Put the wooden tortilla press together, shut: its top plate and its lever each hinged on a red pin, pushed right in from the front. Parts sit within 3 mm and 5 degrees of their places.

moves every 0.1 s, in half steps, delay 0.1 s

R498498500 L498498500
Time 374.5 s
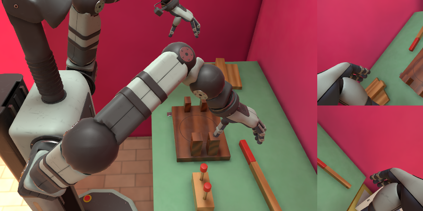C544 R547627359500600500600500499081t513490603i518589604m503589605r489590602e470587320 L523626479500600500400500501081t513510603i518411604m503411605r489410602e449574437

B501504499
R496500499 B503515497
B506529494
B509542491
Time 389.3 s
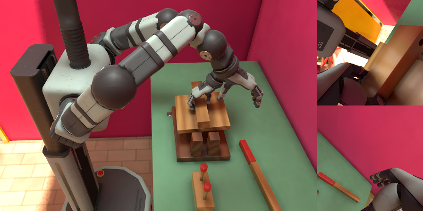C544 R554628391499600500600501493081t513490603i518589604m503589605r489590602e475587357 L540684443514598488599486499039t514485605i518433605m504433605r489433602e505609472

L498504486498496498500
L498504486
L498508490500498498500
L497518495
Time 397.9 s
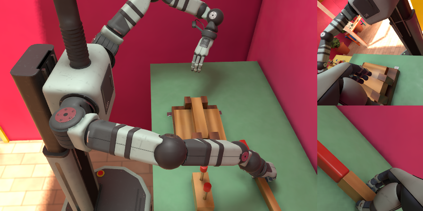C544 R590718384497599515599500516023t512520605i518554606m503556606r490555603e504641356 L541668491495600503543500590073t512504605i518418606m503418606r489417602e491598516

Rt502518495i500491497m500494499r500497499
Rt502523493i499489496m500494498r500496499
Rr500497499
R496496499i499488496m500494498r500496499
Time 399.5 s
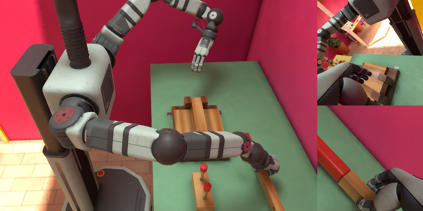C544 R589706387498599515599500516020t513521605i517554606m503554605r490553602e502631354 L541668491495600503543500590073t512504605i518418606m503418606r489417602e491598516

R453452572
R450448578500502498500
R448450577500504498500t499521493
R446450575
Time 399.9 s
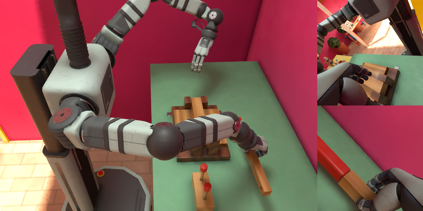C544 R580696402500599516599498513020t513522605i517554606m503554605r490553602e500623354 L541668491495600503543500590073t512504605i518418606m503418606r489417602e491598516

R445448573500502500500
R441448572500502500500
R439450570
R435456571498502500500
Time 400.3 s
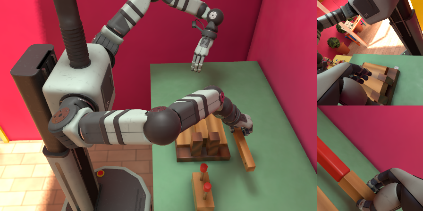C544 R568686418500599516599498511020t513521605i517554606m503554605r490553602e498614359 L541668492495600503543500590073t512504605i518418606m503418606r489417602e491598516

R433464571496502497500e498472542
R430478575497500493500
R430494575497500492500
R430510566498502484500
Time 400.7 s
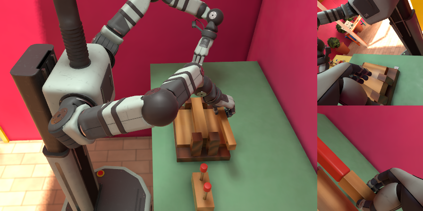C544 R554680434504599514599495511020t513521605i517554606m503554605r490553602e498608370 L541668492495600503543500590073t512504605i518418606m503418606r489417602e491598516

R431516557504502476500
R445514540505500479500
R462510525504500484500
R480504511503500490500
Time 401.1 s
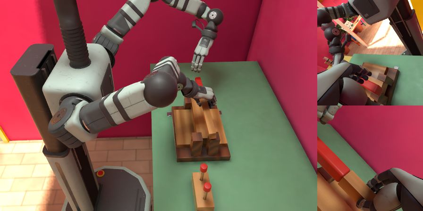C544 R542683445518597516598480510020t513521605i517554606m503554605r490553602e498606380 L541668492495600502543500590073t512504605i518418606m503418606r489417602e491598516

hold
hold
Rt499521493m501494497
R496498497
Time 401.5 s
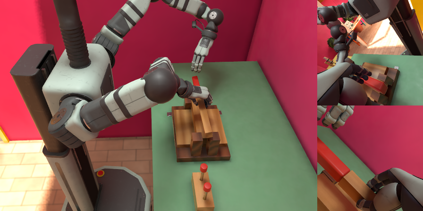C544 R541683446521596517597477509020t513521605i517554606m503554605r490553602e498606381 L541668492495600503543500590073t512504605i518418606m503418606r489417602e491598516

hold
R496502497
R494508497500502500500
R494512497500504500500
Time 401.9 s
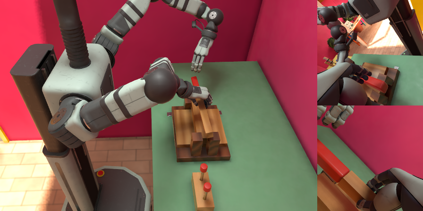C544 R540684446521596517597477509020t512521605i517553605m504554605r490553602e498607381 L541668492495600503543500590073t512504605i518418606m503418606r489417602e491598516

R496512497
R494510497
R488506496
R488502496500500502500
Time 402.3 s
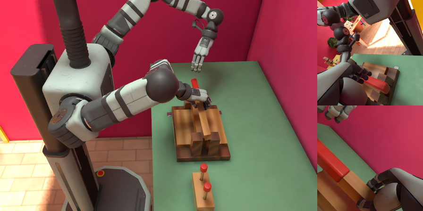C544 R539687446521596517597477508020t512521605i517553605m504554605r490553602e499608383 L541668492495600503543500590073t512504605i518418606m503418606r489417602e491598516

R494500499501500504500
R498500500501500504500
R500502498499500504500
R500502498499500506500
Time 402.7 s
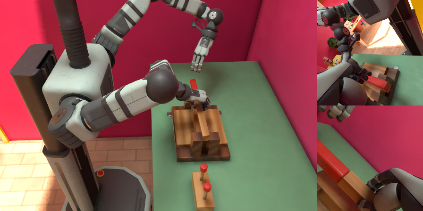C544 R539687446518597517598480508020t512521605i517553605m504554605r490553602e499608382 L541668492495600503543500590073t512504605i518418606m503418606r489417602e491598516

R500502498
R500502498501500506500
R500506498501500508500
R500508498501500510500
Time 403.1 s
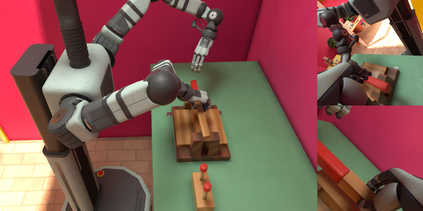C544 R540689446513598517599486508020t512521605i517553605m504553605r490553602e499609381 L541668492495600503543500590073t512504605i518418606m503418606r489417602e491598516

R503510496500500512500
R502510498500500512500e509518491
R502510498501500510500
R500514498501500510500
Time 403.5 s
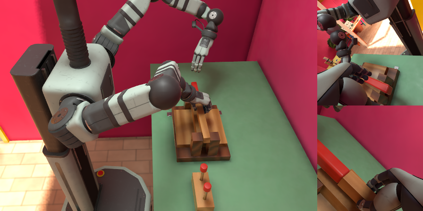C544 R540691446505598517600494508020t512521605i517553605m504553605r490553602e501612379 L541668492495600503543500590073t512504605i518418606m503418606r489417602e491598516

R500518498499500508500
R500518498499500506500
R498516498
R498510498
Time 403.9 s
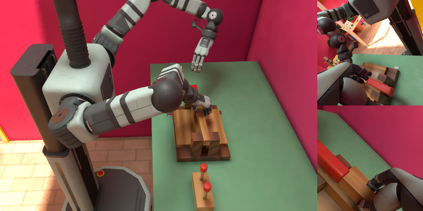C544 R541695446500599516600499507020t512521605i517553605m504553605r490553602e502614380 L541668492495600503543500590073t512504605i518418606m503418606r489417602e491598516

hold
hold
R496504497t500511497i500494498m500497499r500498499
Rt500499500i500499500m500499500r500499500
Ri500501500m500501500r500501500
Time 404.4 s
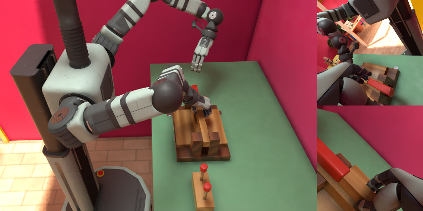C544 R541696446500599516600498507021t513520605i518554606m504554605r490553602e502615380 L541668492495600503543500590073t512504605i518418606m503418606r489417602e491598516

hold
Rt499500500i500501500m500501500r500502500
Rt500499500i500501500m500502500r500502500
Rt500496500i500505500m500505500r500505500
R498498500t500493499i500511499m500509500r500510500
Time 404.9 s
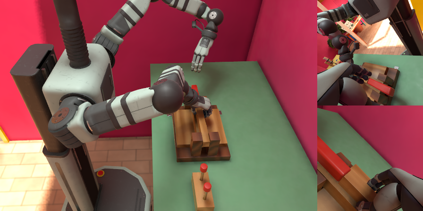C544 R540696446500599516600499508027t512518605i518557606m504557605r490557602e502615380 L541668492495600503543500590073t512504605i518418606m503418606r489417602e491598516

Rt500492500i500512500m500511501r500512500
R498496498t500491500i500511500m500512501r500511500
R498478498i500507500m500508500r500508500
R496456497
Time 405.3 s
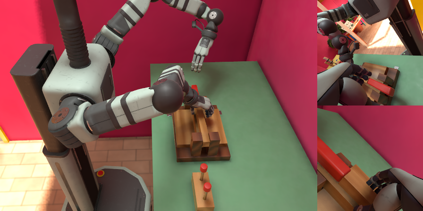C544 R541695446500599516600499508050t512508605i518570606m504570606r490570602e502614380 L541668492495600503543500590073t512504605i518418606m503418606r489417602e491598516

R496438497
R496428499
R498418498
R498412500e477464491
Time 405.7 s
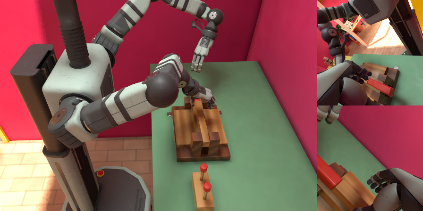C544 R541680446500599516600499508053t512507605i518572605m504572605r490572602e497605378 L541668492495600503543500590073t512504605i518418606m503418606r489417602e491598516

R496426497
R496448497
R498474498
R498490500
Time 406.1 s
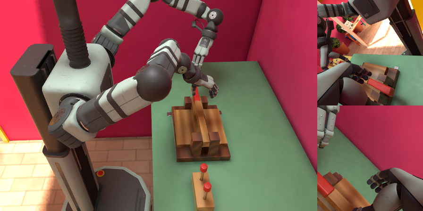C544 R540669446500599516600499508053t512507605i518572605m504572605r490572602e494600377 L541668492495600503543500590073t512504605i518418606m503418606r489417602e491598516

hold
hold
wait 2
R499500496
hold
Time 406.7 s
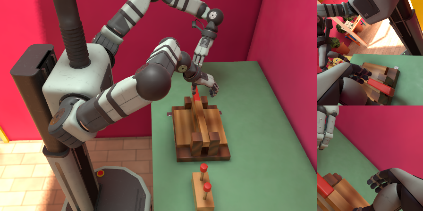C544 R541669446500599516600499508053t512507605i518572605m504572605r490572602e494600377 L541668492495600503543500590073t512504605i518418606m503418606r489417602e491598516

R499500496
hold
hold
hold
B498500503
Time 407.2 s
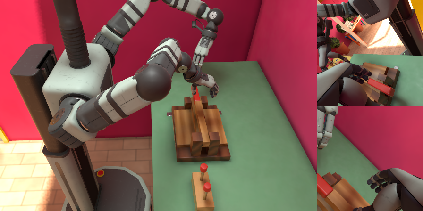C544 R541669446500599516600499508053t512507605i518572605m504572605r490572602e494601376 L541668492495600503543500590073t512504605i518418606m503418606r489417602e491598516

B493498510
B484495521
B476492532
B468489542
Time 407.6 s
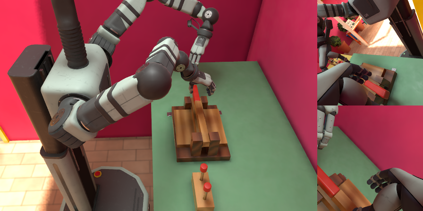C544 R535669451499599516599499513053t512507605i518572605m504572605r490572602e491600379 L532669497494600502538500592073t512504605i518418606m503418606r489417602e480598518

B461487552
B454485560
B450483567
B446480573
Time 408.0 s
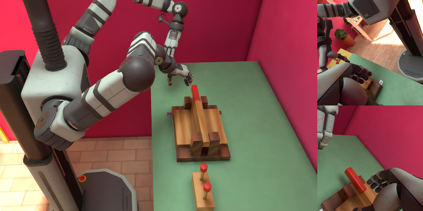C544 R510669465496599516595499530053t512507605i518572605m504572605r490572602e480600386 L500668510494600501522500598073t512504605i518418606m503418606r489417602e446598522

B443479577
B441478580
B441478581
B441478580
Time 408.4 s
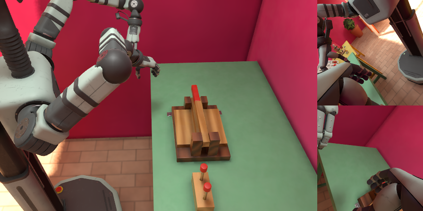C544 R476669476493599514586499552053t512507605i518572605m504572605r490572602e465600393 L455668517494600500498500600073t512504605i518418606m503418606r489417602e400598517

B443479577
B445481574
B449482569
B454484561
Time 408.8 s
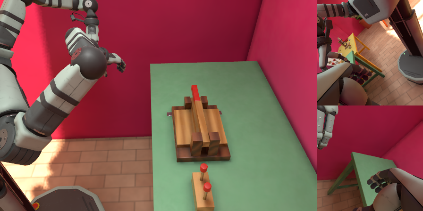C544 R441669480490599512572499569053t512507605i518572605m504572605r490572602e449601396 L412668515494600499476500597073t512504605i518418606m503418606r489417602e359598503

B461486553
B468489544
B475492534
B483495523
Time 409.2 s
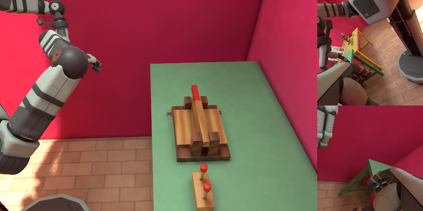C544 R421669477488599511562499578053t512507605i518572605m504572605r490572602e440601396 L387668509495600498463500593073t512504605i518418606m503418606r489417602e336599490

B491498512
hold
hold
hold
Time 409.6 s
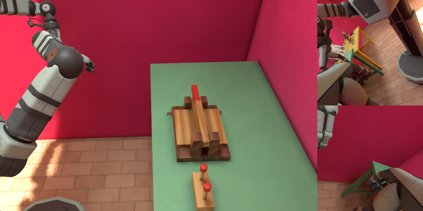C544 R418669478488599511561499580053t512507605i518572605m504572605r490572602e438601397 L383668508495600498461500592073t512504605i518418606m503418606r489417602e332599488

hold
hold
hold
hold
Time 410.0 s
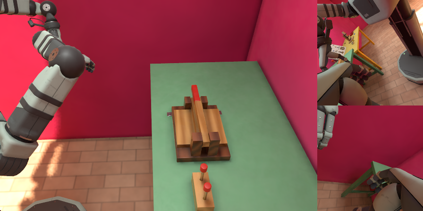C544 R417669477488599511561499580053t512507605i518572605m504572605r490572602e438600396 L383668508495600498461500592073t512504605i518418606m503418606r489417602e332598487

hold
hold
Rt500498500i500503500m500501500r500499499
Rt500493501i501508501m500506501r500485495
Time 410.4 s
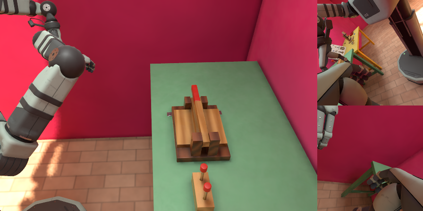C544 R418669478488599511561499580054t512506605i518572605m504572605r490572602e438601396 L383668508494600498461500592073t512504605i518418606m503418606r489417602e332598487

Rt501487500i502514500m501513501r501467480
Rt501486499i502513499m501515500r502467464
Ri501508498m501512499r503479464
Rt500495499m501506499r501494475
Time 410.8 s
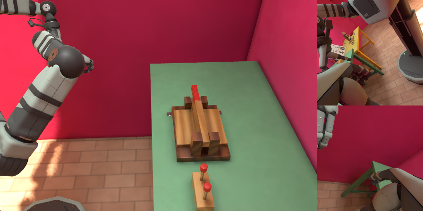C544 R417669477488599511561499580081t513492604i520588605m505587606r492535568e438601396 L383668508495600498461500592073t512504605i518418606m503418606r489417602e332598487

hold
Rr500500495
R505498493t500503501i500499500m500498500
R526500476t500506501i500495500m500494500
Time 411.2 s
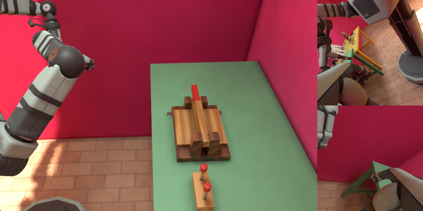C544 R418669477488599511561499580081t513490603i519586605m505589605r492534556e438600396 L383668508495600498461500592073t512504605i518418606m503418606r489417602e332598487

R549502459498498500500t500509501i501493500m500491500r500500499
R571506442498496500500t500510500i501493499m500490500
R583508431498496498500t500511500m500490500
R588508426496496497500t500505500i500495499m500495500e559520418
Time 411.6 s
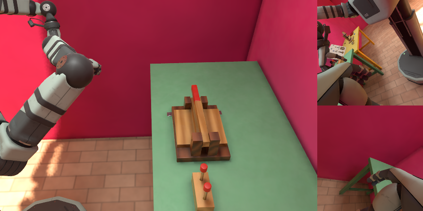C544 R432670467489599509559499581062t513502604i520576606m505577605r492534555e449602383 L383668508495600498461500592073t512504605i518418606m503418606r489417602e332598487

R585506428496496497500t500505500i500497500m500495500e553526417
R585508430496496499500i500499500m500499500
R585508430496496497500t500510500i500497500m500496500r500500499
R585508428t499500500i500501500m500499500r500500501
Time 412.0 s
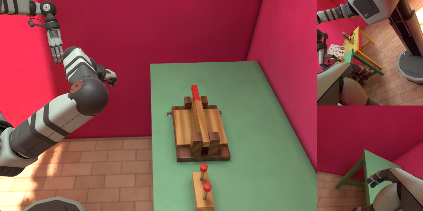C544 R451672452490599507556500583053t513508605i520573605m505573605r492534555e458607365 L383668508495600498461500592073t512504605i518418606m503418606r489417602e332598487

R585508428498496498500t500507500i500496500m500495500r500500499
R585508428496496497500t500497500i500499500m500499500r500500501
R585506428t500497500e513538425
R583508429498498498500i500501500e510540431
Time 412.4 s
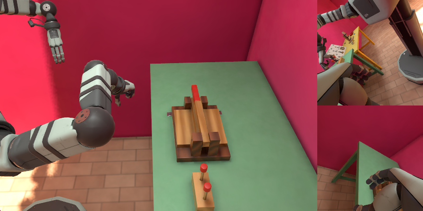C544 R469674437491600505555501584049t513509605i520571605m505571605r492534556e462614346 L383668508495600498461500592073t512504605i518418606m503418606r489417602e332598487

R583510429498496498500m500501500e503536436
R584508427496496497500e500532445
R584508427496496497500
R583508429
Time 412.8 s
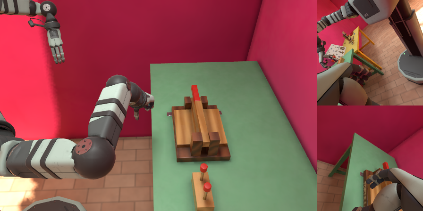C544 R488676422492600503552502585052t513507605i520571605m505571605r492534556e463621333 L383668508494600498461500592073t512504605i518418606m503418606r489417602e332598488

R583508429499498496500
R584508427499496496500
R582508427499496496500
R582508427499498496500
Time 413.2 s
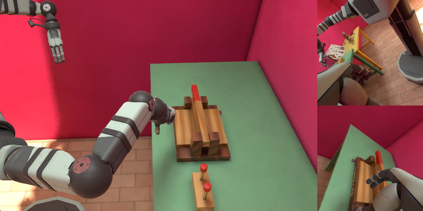C544 R506678406494600502550501587052t513507605i520571605m505571605r492534556e461625326 L383668508494600498461500592073t512504605i518418606m503418606r489417602e332598488

R582508427499498496500
R582508427499498496500
R579508429499498496500
R577508429499496496500
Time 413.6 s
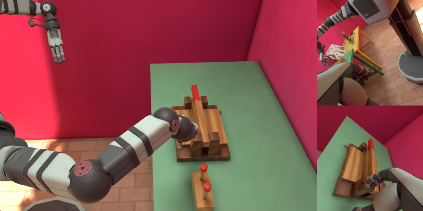C544 R524680391497600501549501587052t513507605i520571605m505571605r492534556e462626327 L383668508494600498461500592073t512504605i518418606m503418606r489417602e332598488

R572506434499496494500
R556504448
R536502465499500496500
R515500482
